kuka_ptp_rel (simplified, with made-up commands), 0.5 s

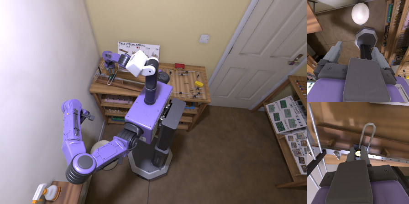R joints 106 -5 -35 58 61 -70 45, 623 -374 102, 0 0 -100, -83 -56 0, 18. L joints 170 53 27 126 -24 -94 73, 379 251 323, 0 0 -100, 0 -100 0, 94. Torso joints 785. Base. Camera -140 479 1233, 18 -53 -83, -91 -41 6

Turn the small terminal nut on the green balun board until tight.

R: PTP_REL {A1 0.50, A2 -0.95, A3 -1.21, A4 2.03, A5 1.75, A6 0.40, A7 19.70}
R: GRIP(0.2)
L: PTP_REL {A1 0.12, A2 0.04, A3 -0.03, A4 0.09, A5 0.02, A6 -0.03, A7 0.06}
